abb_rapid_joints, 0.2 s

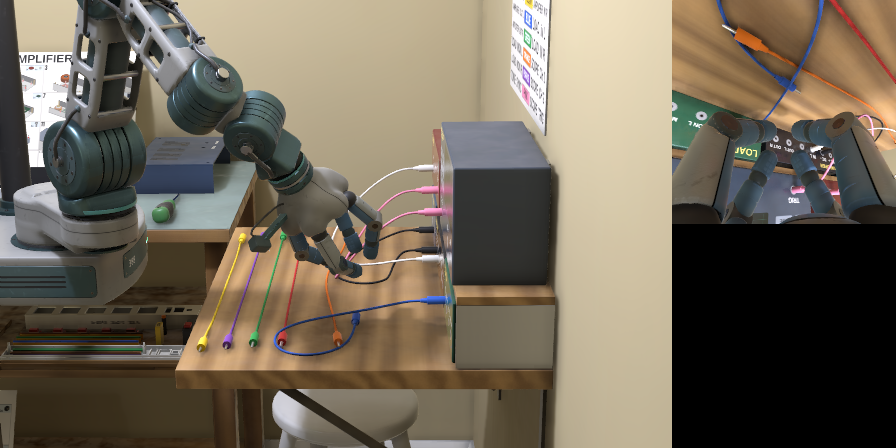R joints 53 -12 12 127 -42 27 -102, 531 -188 106, 46 38 -80, -2 90 43, 29, tips 0 -24 157, 24 0 157, 0 24 158, -24 0 157. Torso joints 552. Base. Camera 568 -1697 604, -4 96 -29, 100 3 -2
MoveAbsJ [53.4,-11.8,11.7,127.4,-42.0,26.9,-101.9], vmax, fine, tool0;
g_MoveTo 28.9;
Set_thumb [0.0,-24.0,157.1];
Set_index [24.3,0.0,157.5];
Set_middle [0.0,23.9,157.9];
Set_ring [-23.8,0.0,157.3];
Set_torso [551.8];
Set_base [0.0,0.0,0.0];

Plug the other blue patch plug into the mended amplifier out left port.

MoveAbsJ [54.0,-12.1,15.9,122.8,-44.4,30.6,-105.6], vmax, fine, tool0;
g_MoveTo 29.0;
Set_thumb [0.0,-23.7,156.9];
Set_index [24.0,0.0,157.3];
Set_middle [0.0,24.5,157.9];
